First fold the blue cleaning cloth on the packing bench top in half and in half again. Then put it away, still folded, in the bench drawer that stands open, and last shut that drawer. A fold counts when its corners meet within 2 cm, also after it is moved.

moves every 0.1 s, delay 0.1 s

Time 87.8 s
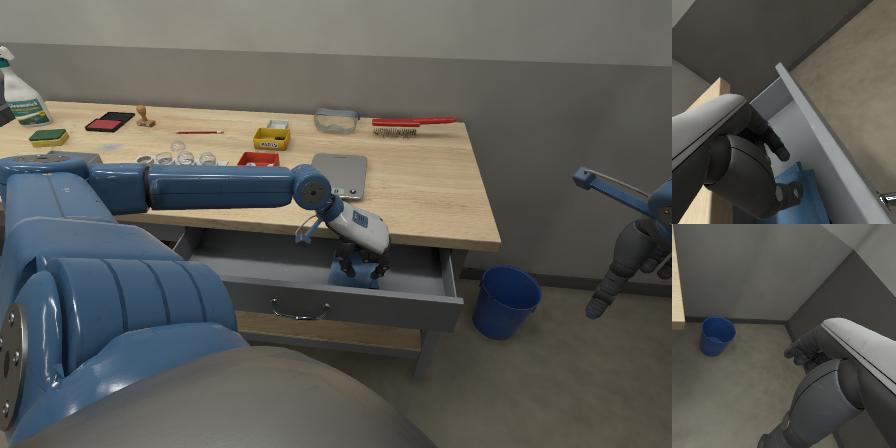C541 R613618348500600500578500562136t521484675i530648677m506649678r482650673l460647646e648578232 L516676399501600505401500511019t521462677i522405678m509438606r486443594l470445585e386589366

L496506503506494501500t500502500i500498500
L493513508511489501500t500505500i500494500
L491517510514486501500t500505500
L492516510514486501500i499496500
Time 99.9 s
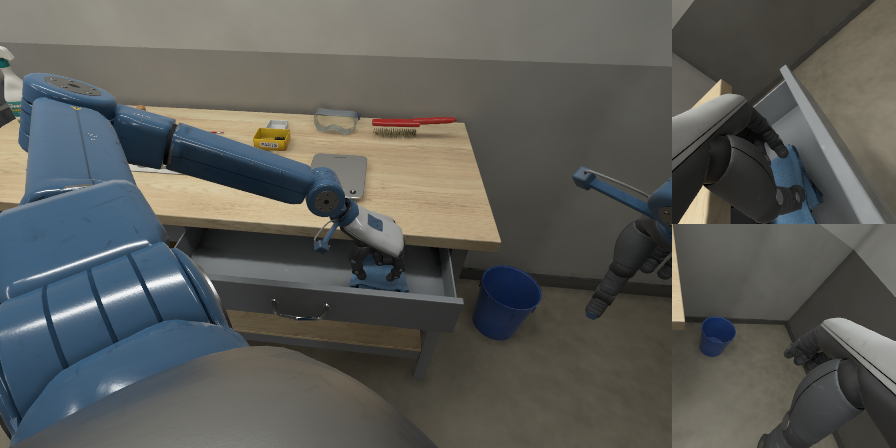C541 R613618348500600500578500562136t521484675i530648677m506649678r482650673l460647646e648578232 L524677398501600507400500508028t522468677i521399678m509438605r486443594l470444585e398565380

L500508501505492494500t500504500i500496500
L500509501505492493500
L501507500505494493500t500503500
L501505500505495494500
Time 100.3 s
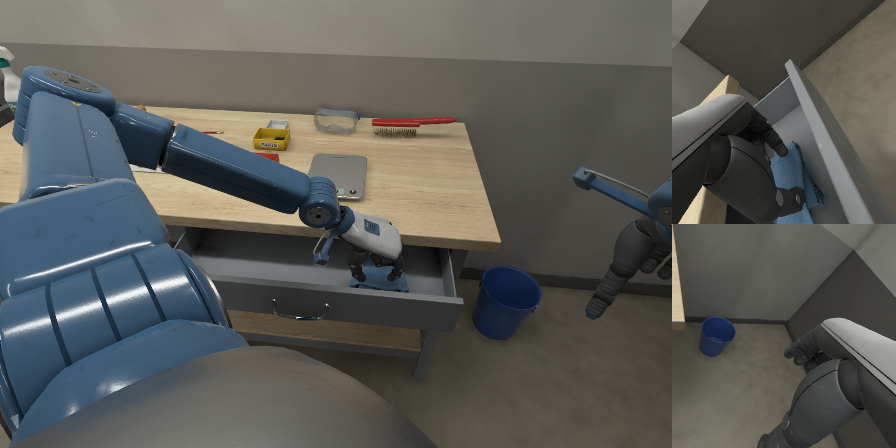C541 R613618348500600500578500562136t521484675i530648677m506649678r482650673l460647646e648578232 L524680400507599513400507499033t522471677i522395678m509438605r486443594l470444585e397563380

L501506498504495495500
L501507498503496496500
L500510497
L498512498501499499500
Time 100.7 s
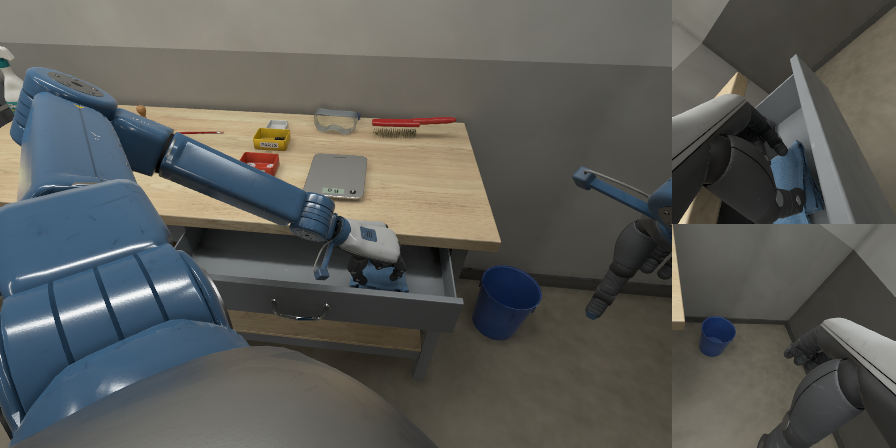C541 R613618348500600500578500562136t521484675i530648677m506649678r482650673l460647646e648578232 L525683400512598518401513494033t521472677i522395678m509438605r486443594l470444585e397565380

L498513498
L498512498
L499511498
L499506498
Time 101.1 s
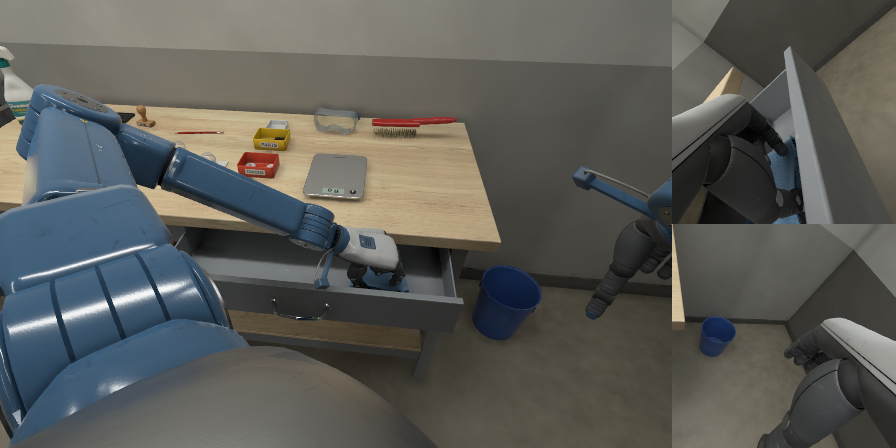C541 R613618348500600500578500562136t521484675i530648677m506649678r482650673l460647646e648578232 L525689400513598518401514493033t521472677i522395678m509438605r486443594l470444585e397572379

L499502498t500501500
hold
hold
L499501499500500499500
Lt501502501
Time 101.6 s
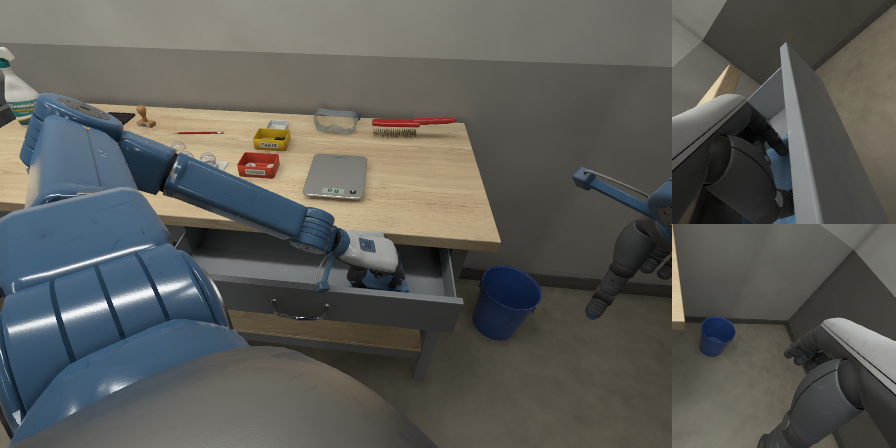C541 R613619348500600500578500562136t521484675i530648677m506649678r482650673l460647646e648578232 L525690400512598518401514493033t521471676i522395678m509438605r486443594l470444585e397573379

L500501498
hold
L501502498t501502500
L501502498500501500500t501503500i500499500
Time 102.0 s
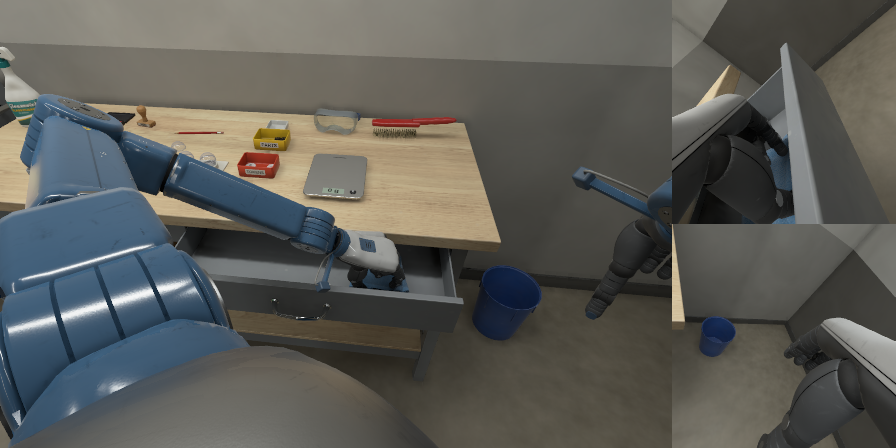C541 R613618348500600500578500562136t521484675i530648677m506649678r482650673l460647646e648578232 L526690400512598518401514493034t521472677i522395678m509438605r486443594l470444585e397573379

L502501498500502500500t501505500i499497500
L503501498500502500500t502504500
L503501498t502506500i500494500
L503501498500501500500t502503500i500496500
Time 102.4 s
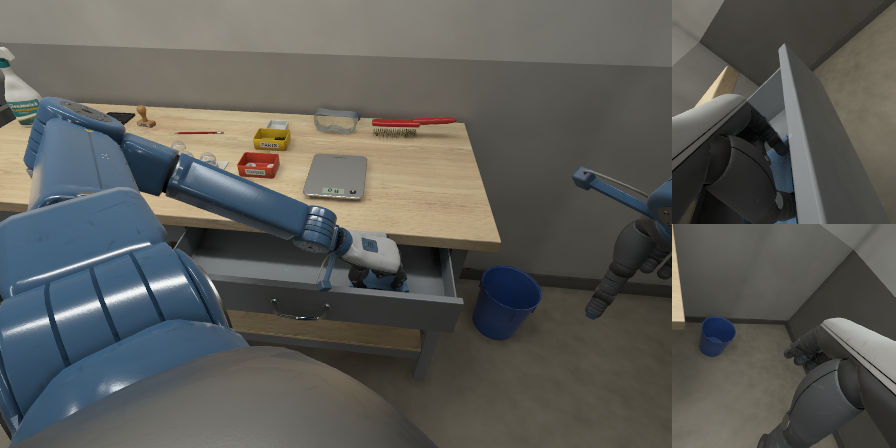C541 R613619348500600500578500562136t521484675i530648677m506649678r482650673l460647646e648578232 L527690400511598518401512495039t520476676i521393678m509438605r486443594l470444585e397575379

L503501498500502500500t502506501i500493500
L503501498t502504501i500496500
L503501498500501500500t502507500i500493499
L502501498500501500500t502504500i500498500
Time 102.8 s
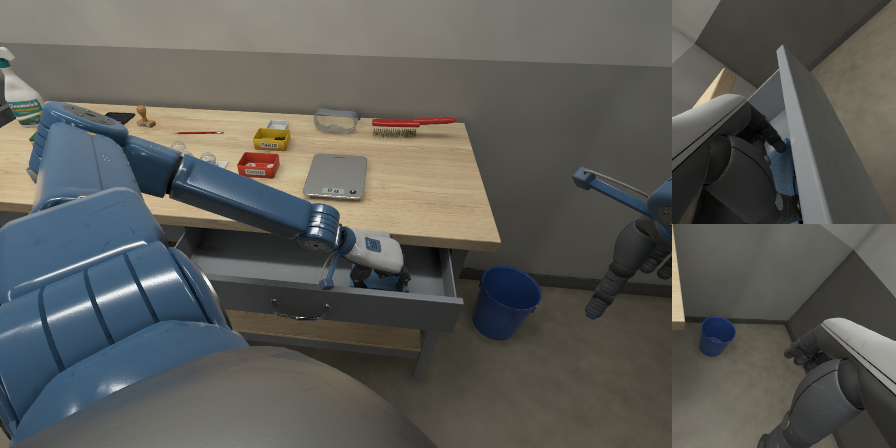C541 R613618348500600500578500562136t521484675i530648677m506649678r482650673l460647646e648578232 L528690400511598518401511497047t521481677i521386678m509438605r486443594l470444585e398577379

Lt502507500i500497500
Lt502507500
L499501498
hold
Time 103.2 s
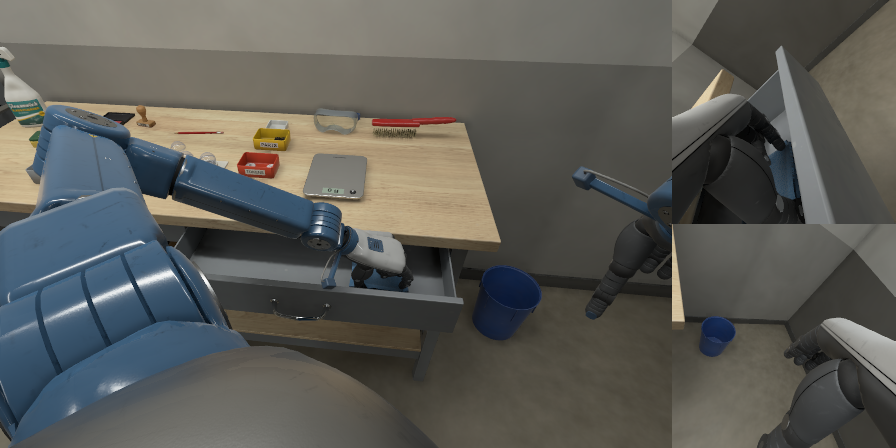C541 R613619348500600500578500562136t521484675i530648677m506649678r482650673l460647646e648578232 L529690400510598518401511498053t521485676i521383678m509438605r486443594l470444585e398577379

Lt503505500
hold
Lt503504500
Lt503503500
L499501499
L499495499t502502500
L498489499t502502501
L499484499t502501501
